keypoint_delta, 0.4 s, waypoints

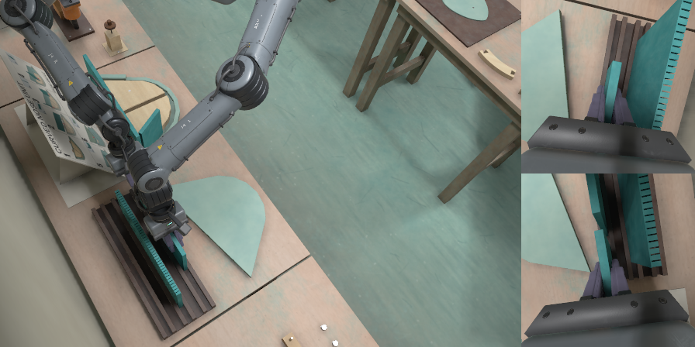R -221 1180 597, 23 91 -33, -82 0 -57, 16. L -106 1189 432, 20 94 -28, -82 0 -57, 16. Base. Camera 1295, 9 87 48, 99 -10 0

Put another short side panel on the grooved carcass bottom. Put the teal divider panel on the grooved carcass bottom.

R482418513497500505527500518 L497423522502500506479500483 B500500500
